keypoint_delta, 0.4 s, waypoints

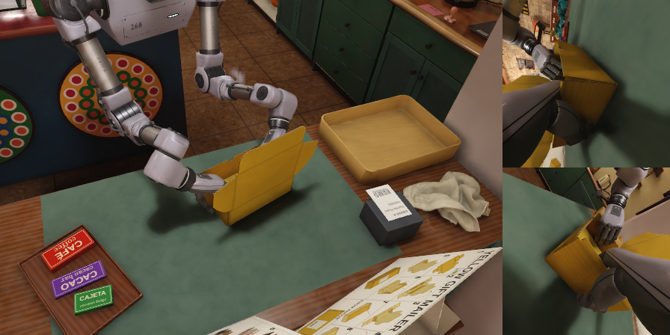R -58 866 676, 26 94 -23, 79 -7 61, 38, tips 15 33 125, 24 87 125, 5 84 125, -14 79 122, -33 71 110. L 125 868 815, 41 77 -49, 78 -1 63, 5, tips 18 -37 123, 21 -57 123, 5 -58 125, -12 -58 122, -30 -58 109. Base. Camera 888, 4 72 69, 100 -5 0

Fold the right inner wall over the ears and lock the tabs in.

R494505505511494491504495484t500504500i500500500m500500500r500499500l500501499 L498511503497498494505497500t499487495i500502499m500505498r500503499l500500500 B500500500
